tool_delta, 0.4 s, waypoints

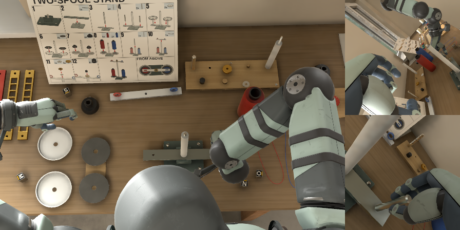R 114 1079 295, 0 100 0, -7 0 100, 2, tips 11 31 104, 20 48 106, 5 43 105, -8 36 47. L -257 861 299, 41 91 10, -88 42 -22, 28, tips 13 -11 90, 13 -67 91, 5 -36 62, -8 -34 55. Base. Camera 1935, -1 94 35, 100 1 0

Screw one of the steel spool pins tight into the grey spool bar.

R501501501500500490504t501498500i499502500m500502499r500500500 L500499500500500500499t500500500i500499500m500499500r500500499 B500500500
